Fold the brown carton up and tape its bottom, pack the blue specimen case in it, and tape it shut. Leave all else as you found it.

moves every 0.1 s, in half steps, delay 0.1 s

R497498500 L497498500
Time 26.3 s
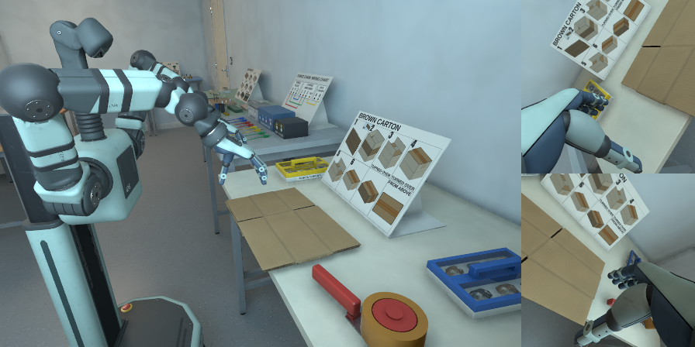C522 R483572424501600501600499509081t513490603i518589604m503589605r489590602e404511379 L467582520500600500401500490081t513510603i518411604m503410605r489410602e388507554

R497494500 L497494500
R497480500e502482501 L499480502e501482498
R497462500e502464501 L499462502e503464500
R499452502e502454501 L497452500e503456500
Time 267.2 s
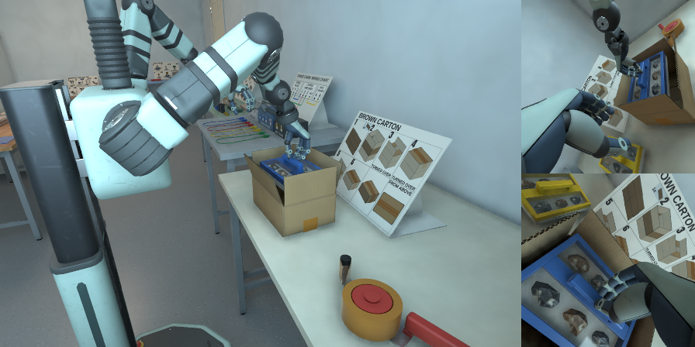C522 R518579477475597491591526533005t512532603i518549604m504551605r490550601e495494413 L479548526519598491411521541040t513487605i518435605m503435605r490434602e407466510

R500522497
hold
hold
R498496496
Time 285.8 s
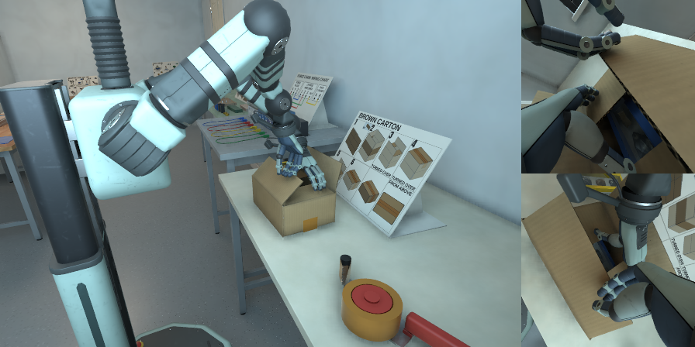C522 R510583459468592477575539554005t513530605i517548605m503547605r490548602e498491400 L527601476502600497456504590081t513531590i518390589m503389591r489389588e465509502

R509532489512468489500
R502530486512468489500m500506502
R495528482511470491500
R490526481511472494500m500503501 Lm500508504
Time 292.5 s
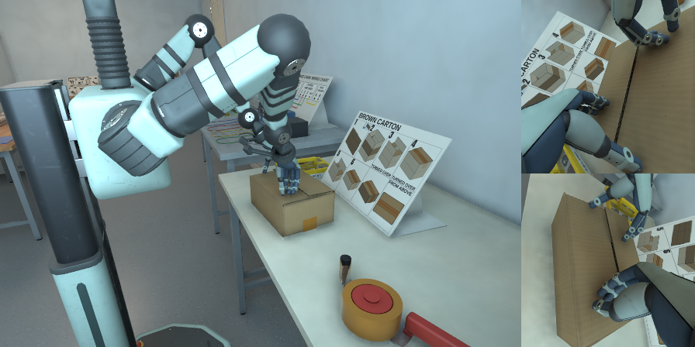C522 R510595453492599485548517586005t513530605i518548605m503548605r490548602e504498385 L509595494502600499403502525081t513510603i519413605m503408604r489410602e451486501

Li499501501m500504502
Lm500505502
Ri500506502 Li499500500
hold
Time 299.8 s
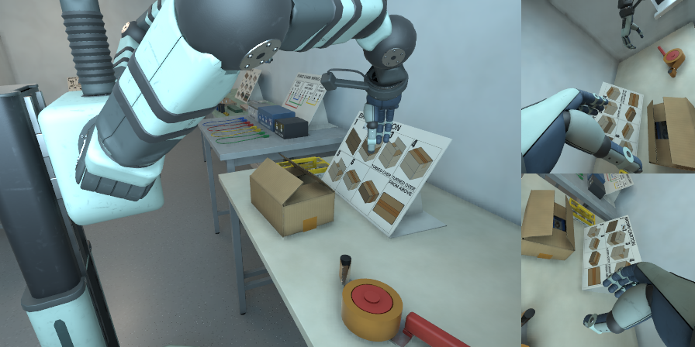C522 R549544395500600501539499592048t513509605i518569606m503570605r490570602e491491324 L490508489511599495412512545081t513510603i518410604m503410605r489410602e401487515

hold
hold
R497508497e502510501 L497508497e503508500
R497524497e502524501 L497522497e503524500
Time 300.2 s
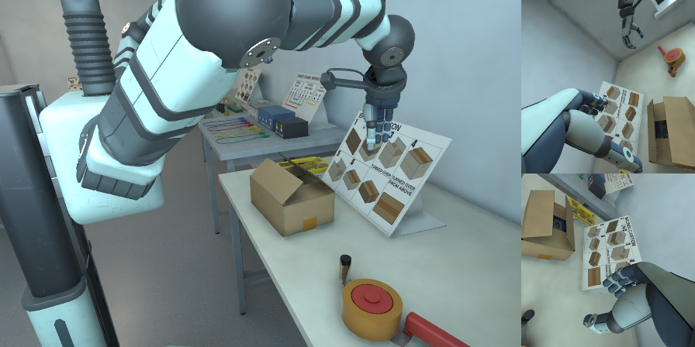C522 R549544395500600500539500592048t513509605i518569606m503570605r490570602e491491324 L490509490511599494411512545081t513510603i518410604m503410605r489410602e401487515

R498540499e503538503 L498538499e503538500
R500548500e504544501 L499550502e500546503
R498548499e504546501 L497550500e502546504
R497544500e502542501 L497544500e502544501
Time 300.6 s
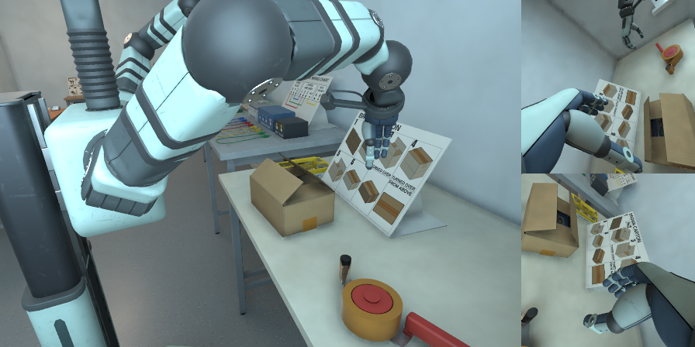C522 R549554395500600500539500592048t513509605i518569606m503570605r490570602e491498324 L490518490511599494411512545081t513510603i518410604m503410605r489410602e401495515

R497540500e500542503 L497540497e503542500
R496538499e502542504 L497538497e503540500
R497534497e500540503 L497534500e503538497
R498522499e499532504 L497522500e504530493
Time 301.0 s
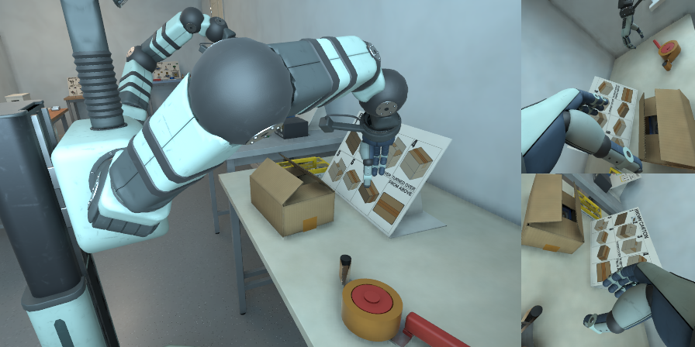C522 R549563395500600500539500592048t513509605i518569606m503570605r490570602e491508323 L490527490511599494411512545081t513510603i518410604m503410605r489410602e401504516

hold
hold
hold
hold
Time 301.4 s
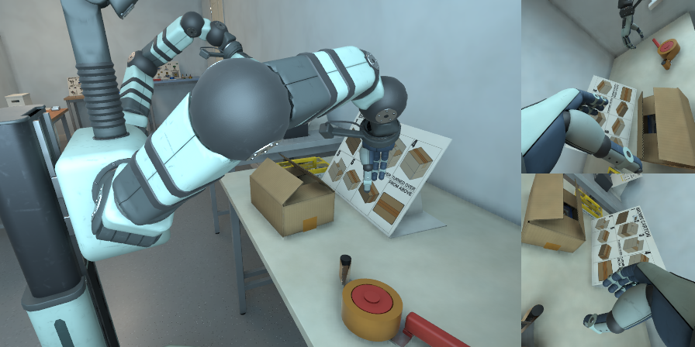C522 R549564395500600500539500592048t513509605i518569606m503570605r490570602e490512324 L490529490511599495411512545081t513510603i518410604m503410605r489410602e401508515

hold
R505506483
R510514461 L498500499
R517520438500498500500
R523524422
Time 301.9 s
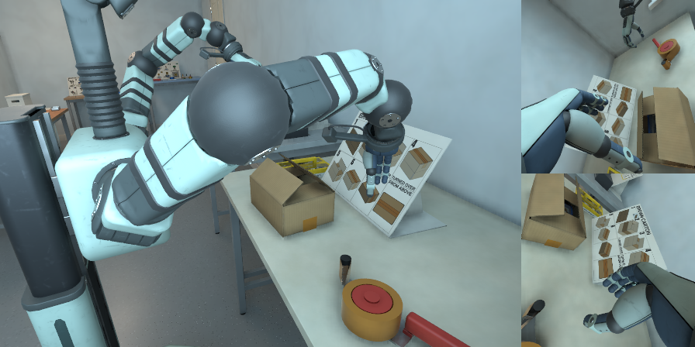C522 R550566392500600500539500592048t513509605i518569606m503570605r490570602e490513322 L490529490511599494411512545081t513510603i518410604m503410605r489410602e401508515

R527528415501498498500
R527530415
R526528416500498500500
R525526418
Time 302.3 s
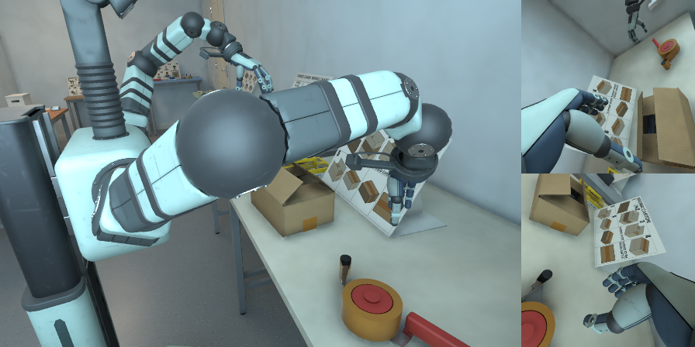C522 R556572374500600501538499593048t513509605i518569606m503570605r490570602e489518315 L490529490511599494411512545081t513510603i518410604m503410605r489410602e401508515

R526528416500498500500
R525528418
R518522434
R513514452
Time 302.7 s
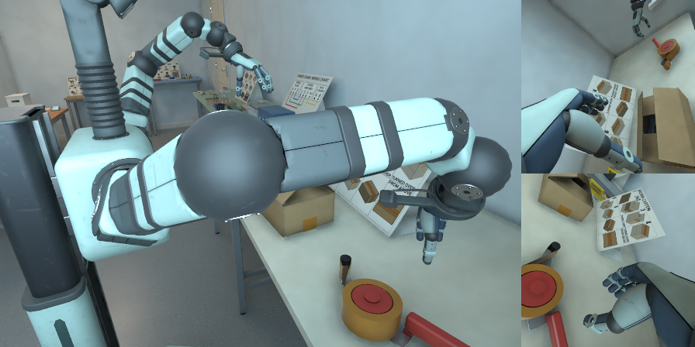C522 R562579356500600501536499593048t513509605i518569606m503570605r490570602e489521313 L490529490511599494411512545081t513510603i518410604m503410605r489410602e401508515

R506506476
hold
hold
hold
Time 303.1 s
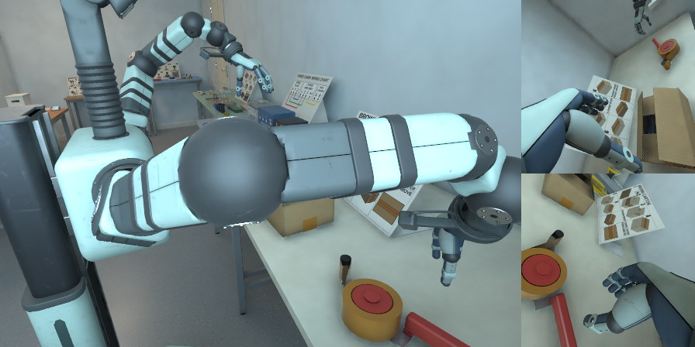C522 R564581349500600501536499593048t513509605i518569606m503570605r490570602e489522312 L490529490511599495411512545081t513510603i518410604m503410605r489410602e401508515

R497512503500506500500
R497526503500516500500
R496540505500528500500e495538472
R495550506500536500500e492542469
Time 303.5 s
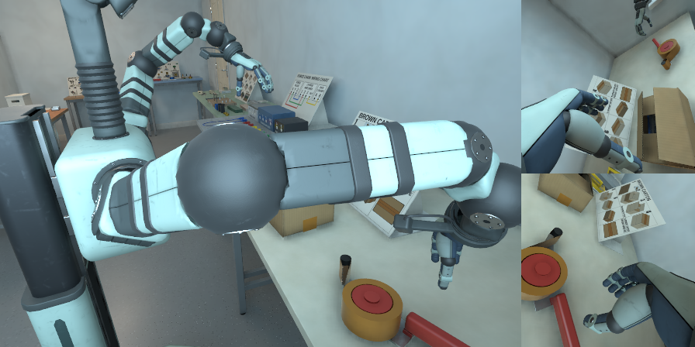C522 R564584350500600500542500591048t513509605i518569606m503570605r490570602e489524311 L490529490511599494411512545081t513510603i518410604m503410605r489410602e401508515

R495556506500538500500
R496556507501538498500
R496556507500536500500
R496554507500532500500
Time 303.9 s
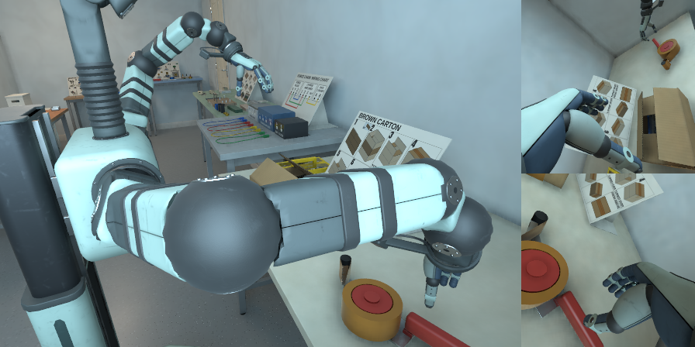C522 R563596351500600501565500576048t513509605i518569606m503570605r490570602e487533304 L490529490511599495411512545081t513510603i518410604m503410605r489410602e401508515

R498552506498522499500
R497550503500512500500
R499546502
R497544500
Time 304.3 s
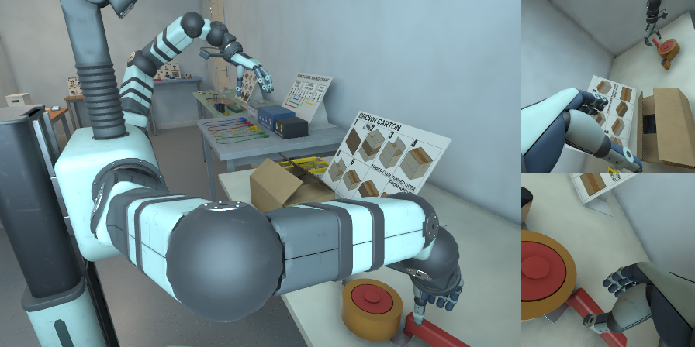C522 R563608352500600500577500564048t513509605i518569606m503570605r490570602e487537303 L490529490511599494411512545081t513510603i518410604m503410605r489410602e401508515

R497542500
R499542502
R499534502
R497524500
